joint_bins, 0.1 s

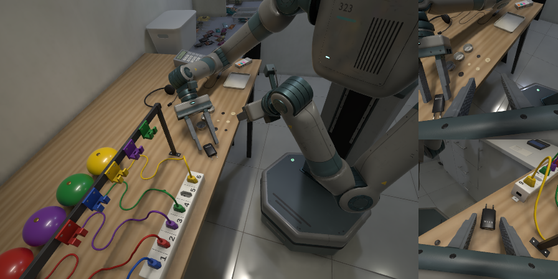R joints 9 48 -11 119 -92 73 -46, 491 -224 23, 18 75 -64, 97 -24 0, 52. L joints 28 -4 -44 128 56 -107 161, 336 -177 99, -17 -68 -72, -97 24 0, 59. Torso joints 687. Camera 742 229 596, -34 -59 -73, -79 60 -12

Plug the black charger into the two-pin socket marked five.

128 128 128 128 128 128 128 104 128 128 128 128 128 128 128 117 128
